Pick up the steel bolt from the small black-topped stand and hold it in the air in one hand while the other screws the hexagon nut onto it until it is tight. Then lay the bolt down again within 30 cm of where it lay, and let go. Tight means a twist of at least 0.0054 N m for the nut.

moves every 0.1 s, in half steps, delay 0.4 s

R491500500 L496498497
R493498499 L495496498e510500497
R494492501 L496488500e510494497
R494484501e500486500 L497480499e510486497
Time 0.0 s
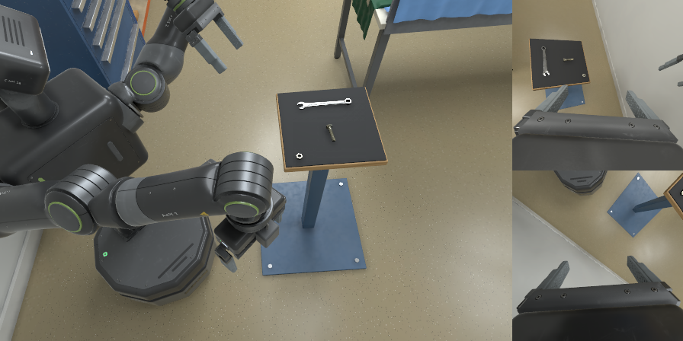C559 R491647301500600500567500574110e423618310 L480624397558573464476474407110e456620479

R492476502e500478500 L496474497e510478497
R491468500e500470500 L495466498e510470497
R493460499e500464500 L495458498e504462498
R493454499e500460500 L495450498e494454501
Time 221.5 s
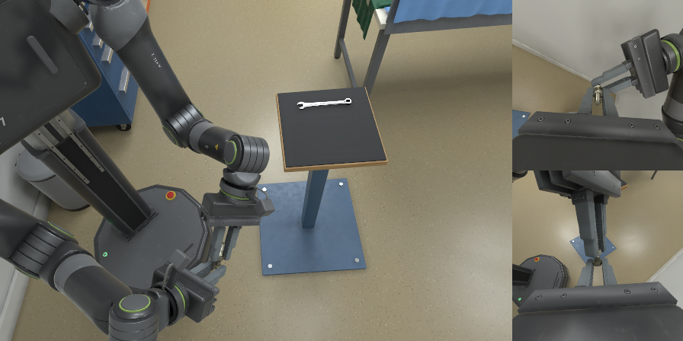C559 R471669296542571556586489450016e388652302 L472664299470569434414451487016e445661383

L498498501466580427500
L498498501466578427500
L498500501465578426500
L496498502465578426500
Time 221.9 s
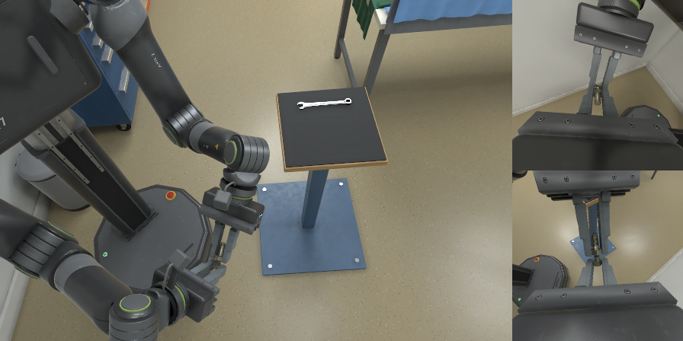C559 R471669296542571556586489450016e388652302 L472664299470569434413509548016e445661383

L496498502465578426500
L498498501465578426500
L498498501468574431510
L498498501481546456509
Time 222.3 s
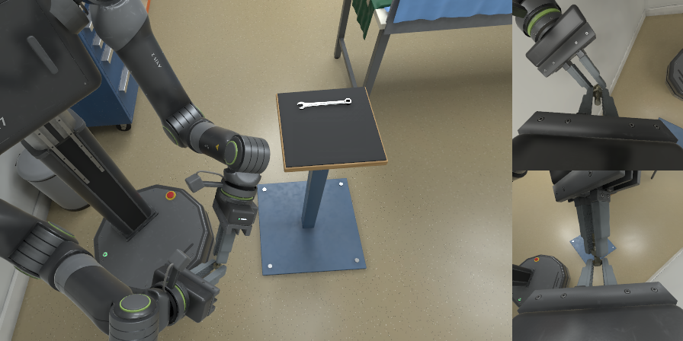C559 R471669296542571556586489450016e388652302 L472664299470569434474560575016e446661383

hold
hold
hold
L498498501500500500500
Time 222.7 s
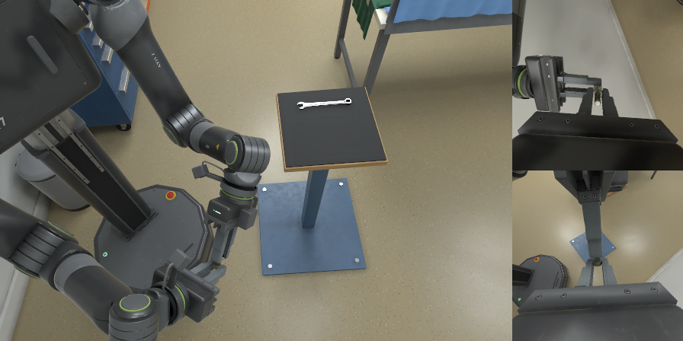C559 R471669296542571556586489450016e388652302 L472664299470569434548571552016e446661383

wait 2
L497500499515466533500
L496500500529434564500
L496498502534424573500
L498498501535422574500
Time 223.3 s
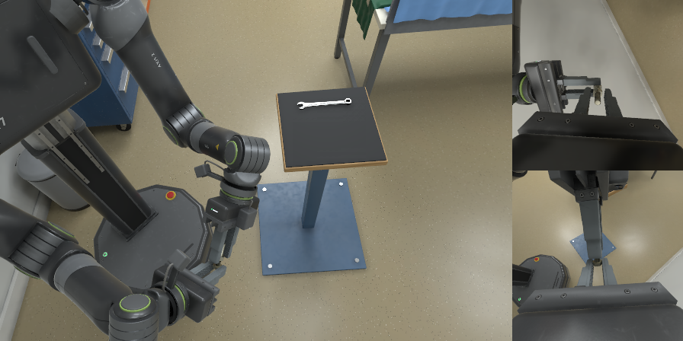C559 R471669296542571556586489450016e388652302 L472664299470569434551570551025e446661383

L498498501535420574500
L498498501534422573500
L496498502535422574500
L498498501535420574500
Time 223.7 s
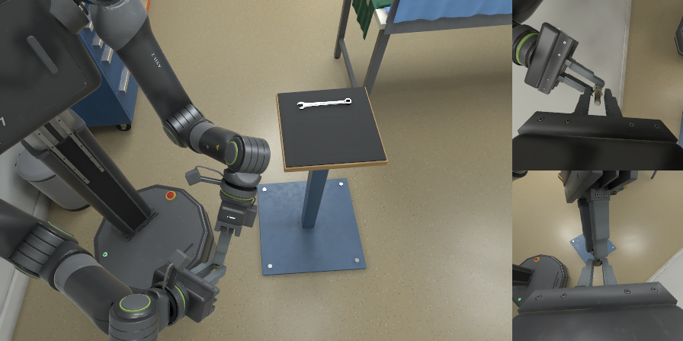C559 R471669296542571556586489450016e388652302 L472664299470569435488565575025e446661383

L498498501534422573500
L496498502535422574500
L498498501535422574500
L497498499535422574500
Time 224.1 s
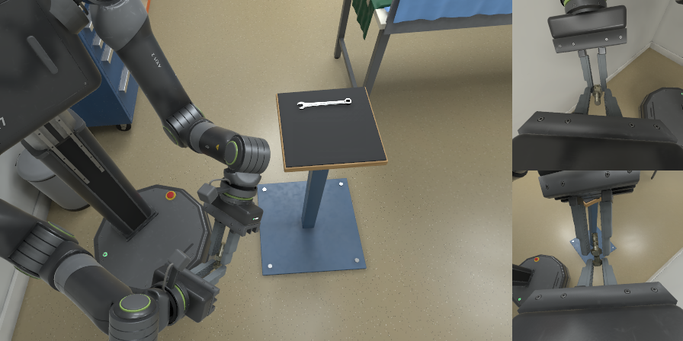C559 R471669296542571556586489450016e388652302 L472664299470569435420518557025e446661383

L498500501535420574500
L498500501535420574500
L496498502534422573500
L496498502534422573500
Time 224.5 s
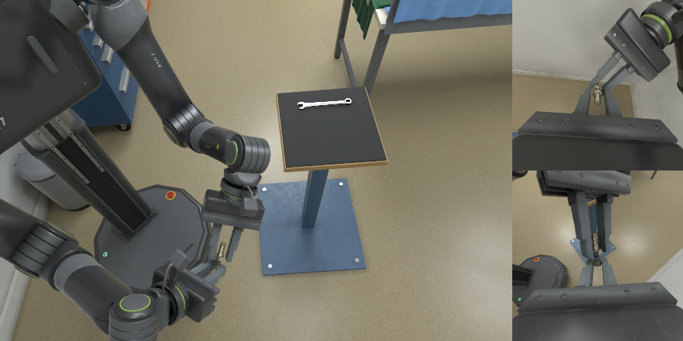C559 R471669296542571556586489450016e388652302 L472664298470569435409458498025e446661383

L498498501535422574500
L497498499535422574500
L498498501535422574500
L498498501535422574500
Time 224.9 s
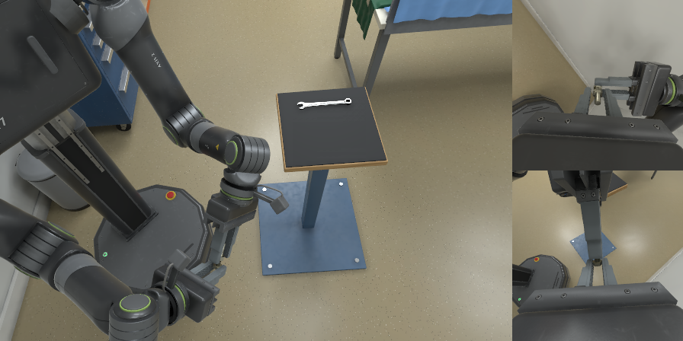C559 R471669296542571556586489450016e388652302 L472664299470569434463428441025e446661383

L498498501535422574500
L496498502535422574500
L496498502535422574500
L498498501534428568475
